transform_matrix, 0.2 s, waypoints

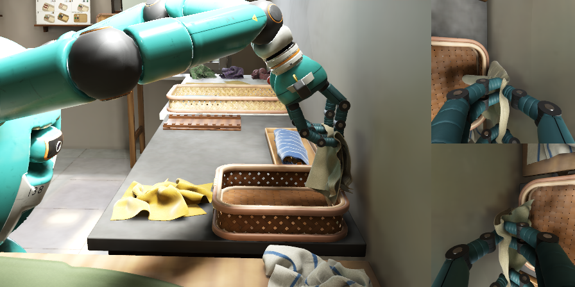R 726 -150 168, 57 -1 -82, -82 0 -57, 0, tips 0 -7 143, 12 7 145, -12 8 145. L 724 -61 167, 57 -1 -82, 82 -1 57, 0, tips 0 7 143, 12 -9 145, -12 -9 145. Base. Camera 554 -991 391, -4 96 -27, 100 4 0
right matrix: -0.006 -0.823 0.568 0.726 -1.000 0.003 -0.007 -0.150 0.004 -0.568 -0.823 0.168; gripper: 0.000; thumb: 0.000 -0.007 0.143; index: 0.012 0.007 0.145; middle: -0.012 0.008 0.145
left matrix: 0.011 0.823 0.568 0.724 1.000 -0.009 -0.006 -0.061 0.000 0.568 -0.823 0.167; gripper: 0.000; thumb: 0.000 0.007 0.143; index: 0.012 -0.009 0.145; middle: -0.012 -0.009 0.145
base: 0.000 0.000 0.000

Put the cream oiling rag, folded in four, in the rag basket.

right matrix: -0.008 -0.822 0.569 0.727 -1.000 0.004 -0.008 -0.151 0.004 -0.570 -0.822 0.150; thumb: 0.000 0.004 0.138; index: 0.012 -0.002 0.141; middle: -0.012 -0.001 0.141
left matrix: 0.010 0.822 0.570 0.724 1.000 -0.008 -0.006 -0.060 0.000 0.570 -0.822 0.148; thumb: 0.000 -0.005 0.137; index: 0.012 0.001 0.141; middle: -0.012 0.000 0.141
